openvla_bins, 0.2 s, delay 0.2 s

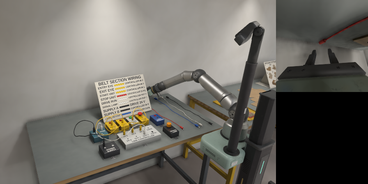R 27 36 2033, -81 40 44, -30 37 -88, 40. Base. Camera 882, 3 -92 -39

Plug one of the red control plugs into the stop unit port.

127 136 131 128 128 128 93 128 128 128
